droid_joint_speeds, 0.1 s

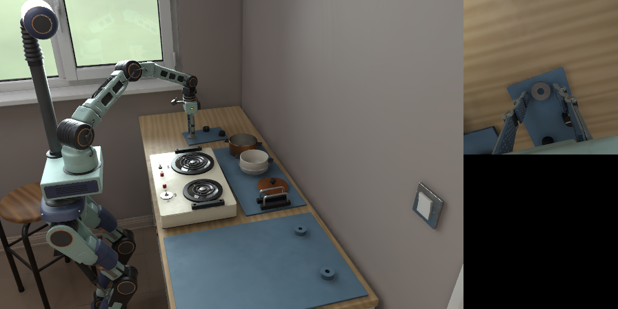R joints -45 57 -17 61 15 64 29, 545 389 39, 0 0 -100, -1 100 0, 60. Torso joints 352. Base. Camera 268 -1572 1009, 21 84 -49, 97 -25 0

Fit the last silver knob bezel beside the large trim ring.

[0.00, 0.03, 0.01, 0.01, 0.00, -0.04, 0.00, 0.56, 0.000, 0.000, 0.000, 0.00]
